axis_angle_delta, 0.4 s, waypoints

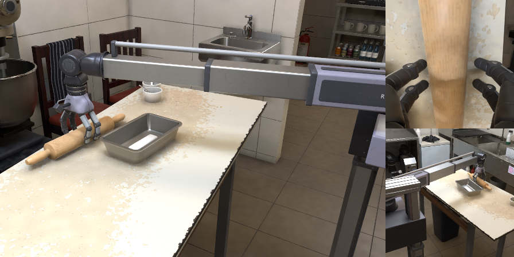R 375 -975 810, 0 0 -100, -4 -100 0, 69, tips 18 -41 146, 18 44 147, -18 45 147, -18 -43 146. Camera 1195 -129 1380, -80 -42 -43, -48 88 4

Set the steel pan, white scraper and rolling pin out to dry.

gripper: 4.5; thumb: 0.0 0.9 0.0; index: 0.0 -1.8 0.0; middle: 0.0 -1.8 0.0; ring: 0.0 0.5 0.0
